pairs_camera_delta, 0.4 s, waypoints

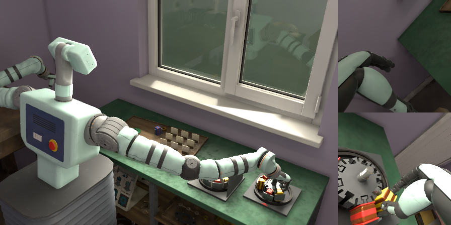R 449 318 1394, 0 86 51, 100 -4 7, 8, tips 13 24 104, 13 53 105, 5 38 53. L -611 -121 1865, -2 87 49, -58 39 -72, 81, tips 13 10 103, 18 -89 104, 3 -90 105. Base. Camera 1782, 1 -87 -49

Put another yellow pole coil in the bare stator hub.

R: position x=+0 y=+8 z=+5 grip=-8 thumb thumb_x=+3 thumb_y=+25 thumb_z=-11 index index_x=+5 index_y=-26 index_z=-12 middle middle_x=+0 middle_y=+0 middle_z=+0 | base forward=+0 left=+0 turn_left=+0.0
